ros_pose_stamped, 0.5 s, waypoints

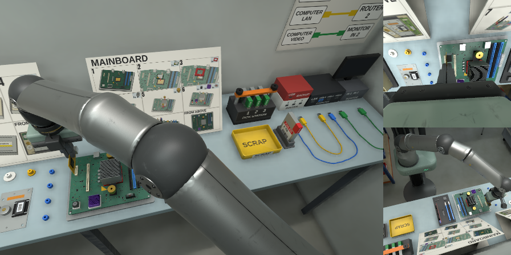R 548 470 102, 0 0 -100, 0 -100 0, 1. Base. Camera 135 258 668, 60 -20 -78, -24 -97 6
pose: {position: {x: 0.5479, y: 0.4704, z: 0.1024}, orientation: {x: -1.000, y: -0.001, z: 0.002, w: 0.001}}
gripper: {position: 0.0006}
base: {forward: 0.0000, left: 0.0000, turn_left: 0.000}

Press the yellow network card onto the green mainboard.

pose: {position: {x: 0.5489, y: 0.4767, z: 0.0811}, orientation: {x: -1.000, y: 0.000, z: -0.001, w: 0.001}}
gripper: {position: 0.0002}
base: {forward: -0.0001, left: 0.0000, turn_left: 0.000}
